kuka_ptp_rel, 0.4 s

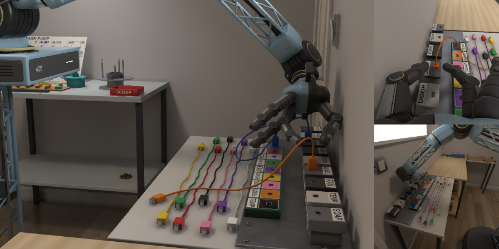R joints 11 66 24 73 95 -79 48, 890 -188 122, 6 -83 -55, -100 -3 -6, 32, tips 0 -31 176, 30 124 157, 0 25 178, -30 125 157. Torso joints 596. Base. Camera 799 -1277 394, -17 96 -22, 98 17 0

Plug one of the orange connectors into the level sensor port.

PTP_REL {A1 2.18, A2 -6.46, A3 1.53, A4 5.60, A5 3.11, A6 -1.39, A7 0.63}
GRIP(34.8)
SET_thumb({thumb_x 0.0, thumb_y 3.5, thumb_z 0.0})
